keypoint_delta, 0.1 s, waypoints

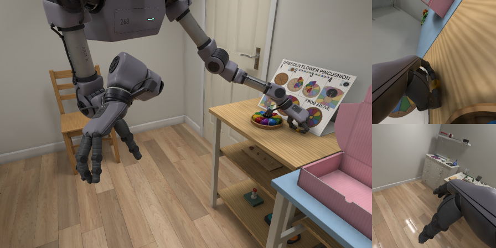R -154 312 424, 21 93 -29, -61 -10 -79, 96, tips 15 -12 123, 26 105 124, 5 106 125, -16 106 122, -40 102 103. L 543 565 1023, 37 92 15, -60 11 79, 12, tips 15 -26 108, 22 -61 109, 5 -44 69, -11 -40 62, -27 -38 56. Base. Camera 566, -1 45 89, 100 1 0

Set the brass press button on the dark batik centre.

R500500500 L500500500502500496496501503t501499500i500503500m500500500r500500499l500500500 B500500500
